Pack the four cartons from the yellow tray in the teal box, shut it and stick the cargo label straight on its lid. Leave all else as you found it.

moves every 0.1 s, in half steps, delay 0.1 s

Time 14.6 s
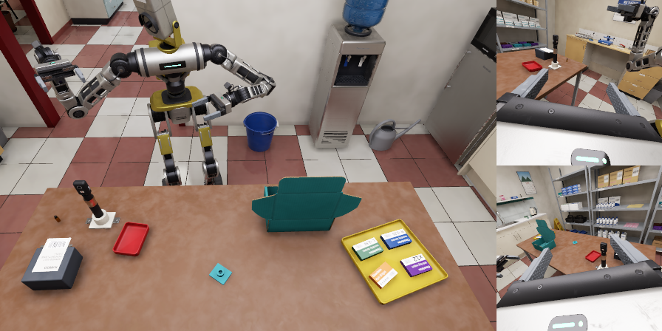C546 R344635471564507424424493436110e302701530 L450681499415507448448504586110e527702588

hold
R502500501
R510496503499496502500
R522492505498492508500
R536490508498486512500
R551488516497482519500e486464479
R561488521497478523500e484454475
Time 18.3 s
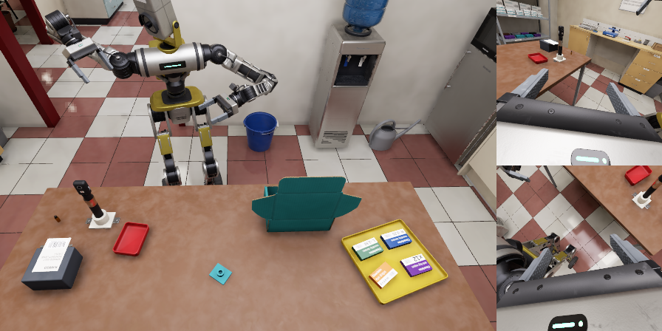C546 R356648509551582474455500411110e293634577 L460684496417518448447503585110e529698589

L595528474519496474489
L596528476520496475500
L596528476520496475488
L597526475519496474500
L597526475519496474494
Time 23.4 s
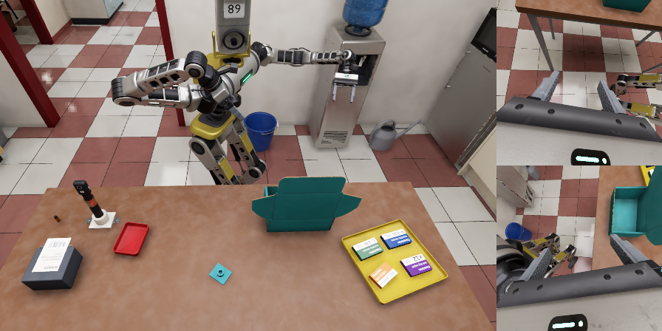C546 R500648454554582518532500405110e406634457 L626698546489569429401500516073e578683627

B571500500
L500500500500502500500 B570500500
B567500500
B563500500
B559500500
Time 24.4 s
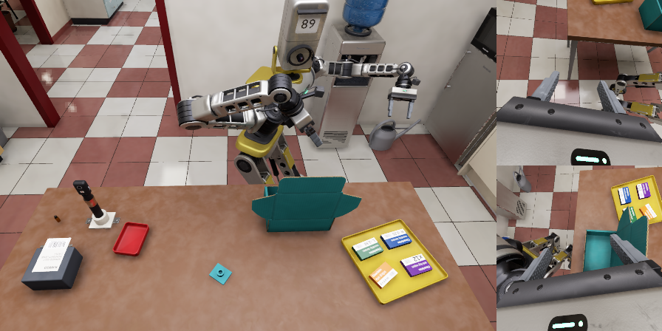C546 R556648426554582518532500405110e462634429 L681698518488569429401500516073e633683599

B522500500
B515500500
B508500500
B502500497
B499500490
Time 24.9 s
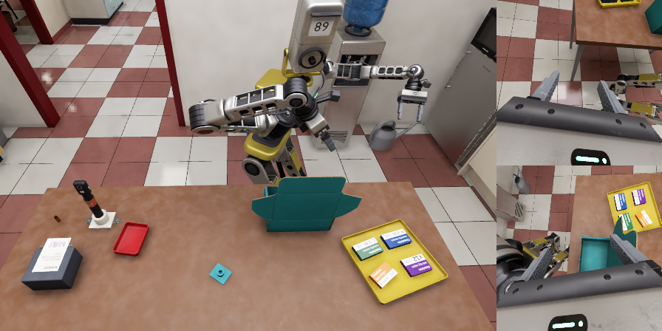C546 R562648423554582518532500405110e468634426 L688698515488569429401500517073e640683595

B499500480
L501500498 B500500471
B501500462
R498500499 L499500497 B501500453
R498500499500502500500 B500500445
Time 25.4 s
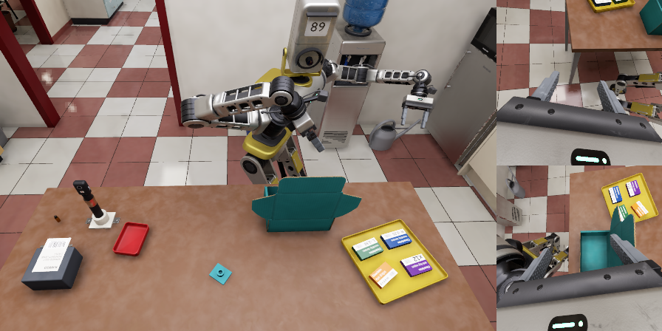C546 R551648422556582511520500402110e458634436 L687698498480569431404500528073e649683584

B500500438
B500500433
L501500498 B500501428
B500500424
R499500502 B500500420
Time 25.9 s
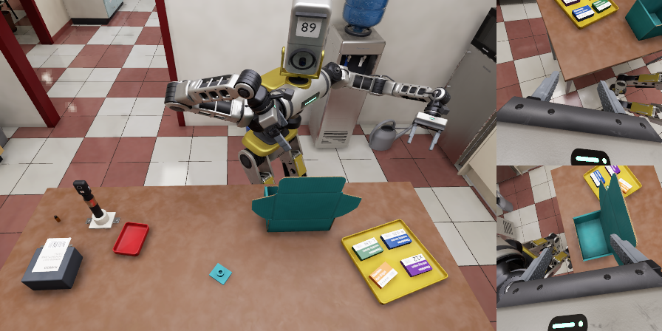C546 R530648423557582498497500400110e445634455 L680698466465569437413500549073e661683561

B500500418
B500500417
B500500418
B500500420
B500500423
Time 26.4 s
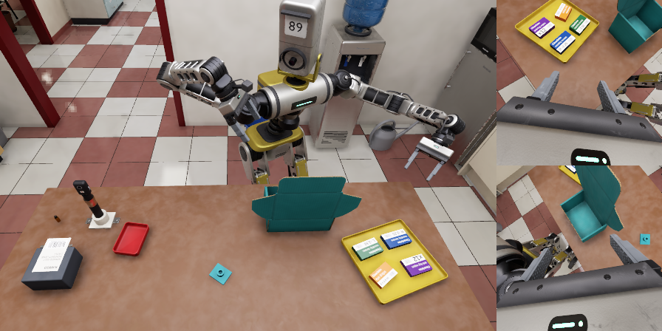C546 R501648433554582479464500407110e431635494 L656698424446569452434500575073e671683516

B500500426
B500500431
B500500436
B500500443
B500500451
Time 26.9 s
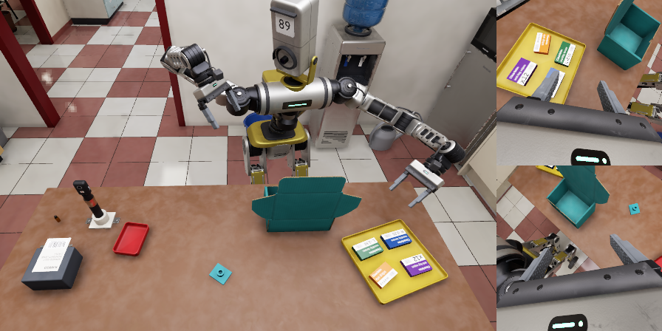C546 R483648446547582466442500419110e429635523 L631698399436569467455500589073e668683485

L502500501 B500500459
B500500467
R501500498 B500500476
L502500501 B500500486
hold
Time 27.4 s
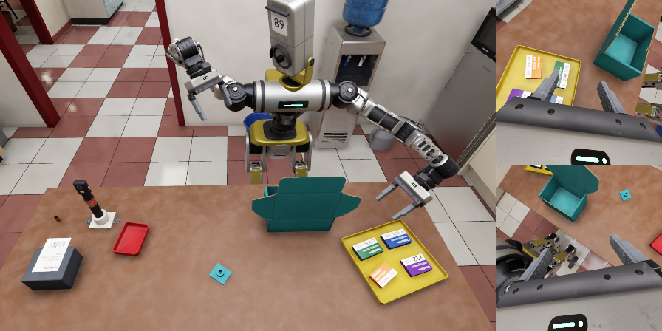C546 R476648453543582461433500426110e431634535 L618698390433569474465500594073e664683472

L502500501
hold
hold
L494512490502500496500
L489530478503500490500
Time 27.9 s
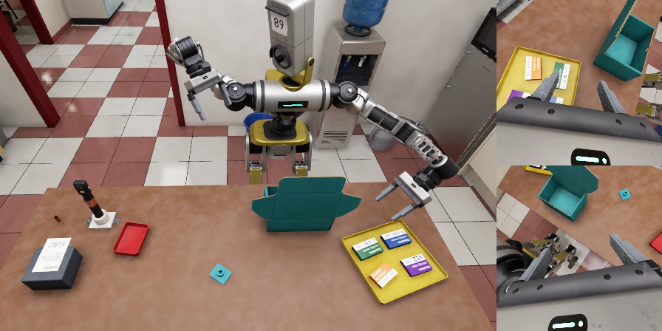C546 R476648453543582462433500426110e431634535 L618698390433569474465500594073e664683472

L482550461508498481500
L475566448510496476500
L472574442511496474500
L474572443510498473500
L480556456507498479500
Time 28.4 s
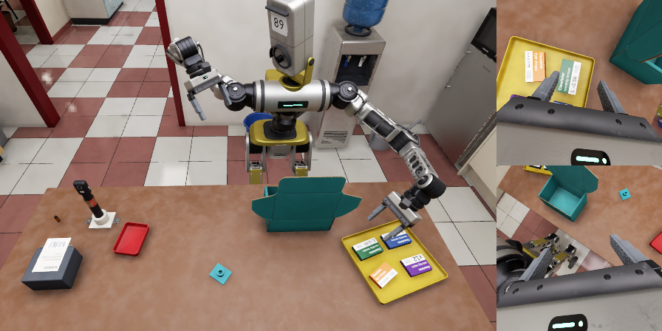C546 R476648453542582462433500426110e431634535 L612716376449584481463499593073e653685456

L486538470503498486500
L494520486502498492500
hold
hold
hold
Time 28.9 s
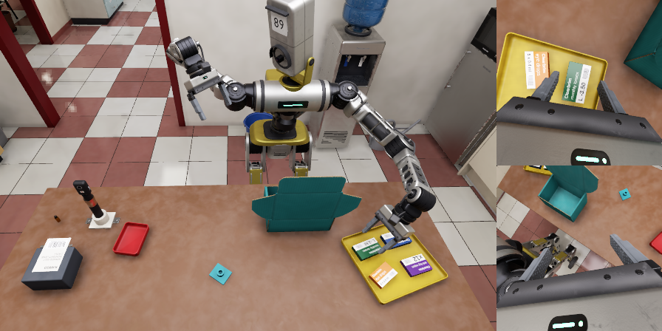C546 R476648453543582462433500426110e431634535 L610721372455588482462500593073e648685452

L500510500
L502522501
L502538501499502502500
L502548501
L500548500
L500542500
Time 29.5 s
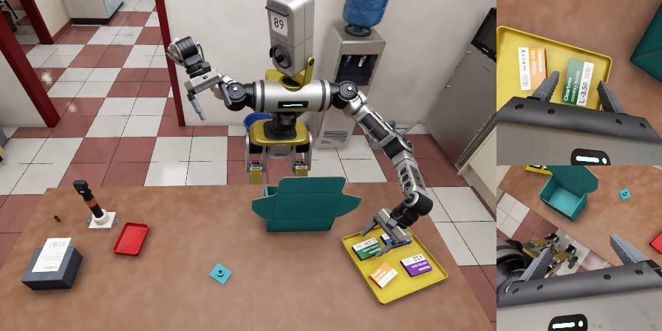C546 R476648453543582462433500426110e431634535 L610728372454587482463500593073e648688453

L500530500
L500520500
L500508500
hold
hold
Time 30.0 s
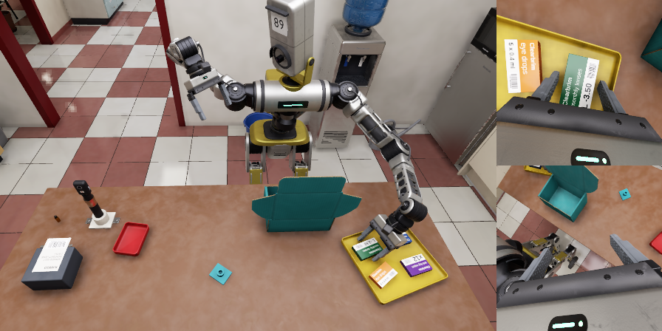C546 R476648453543582462433500426110e431634535 L610736372455587482463500593073e647691454

L500500500500502500471
hold
hold
hold
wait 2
L501480503500498500500
